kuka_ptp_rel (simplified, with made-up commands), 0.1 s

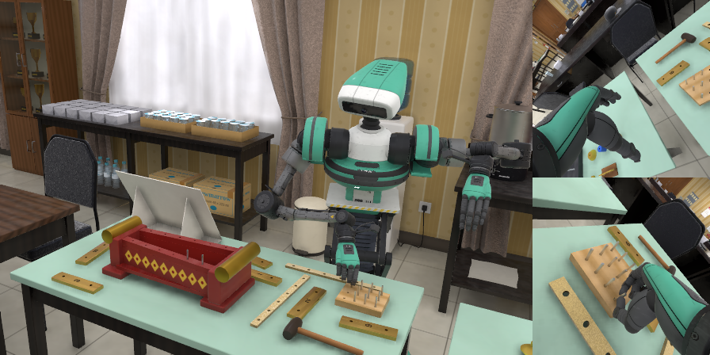R joints 29 32 -61 120 2 -77 58, 408 -18 34, 5 3 -100, 98 18 5, 0, tips 18 37 105, 19 54 107, 6 44 70, -10 40 63, -21 39 56. L joints 59 92 -34 128 86 -68 25, 437 301 320, 0 0 -100, -97 24 0, 96, tips 15 12 123, 21 -106 124, 4 -106 125, -13 -107 122, -28 -104 102. Torso joints 230. Base. Camera 1902 -36 867, -94 -18 -30, -20 98 4

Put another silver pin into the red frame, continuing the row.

R: GRIP(0.1)
R: SET_ring({ring_x 0.0, ring_y -0.1, ring_z -1.4})
